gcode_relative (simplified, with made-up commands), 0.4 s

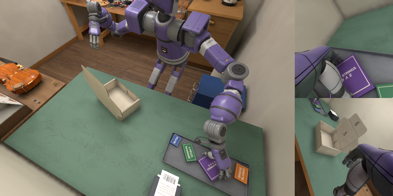R 340 -363 222, 24 -5 -97, 70 70 14, 64, tips 15 7 124, 21 87 125, 4 86 126, -12 87 122. L 548 588 21, 1 2 -100, -47 -88 -2, 96, tips 16 12 123, 21 -105 124, 4 -105 125, -13 -106 122. Base. Camera 842 401 747, -50 -34 -80, -57 82 0

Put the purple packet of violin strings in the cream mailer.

T2 G91 G1 X-1.4 Y-22.2 Z32.5 A-0.2 B0.1 C-6.1 S87.4
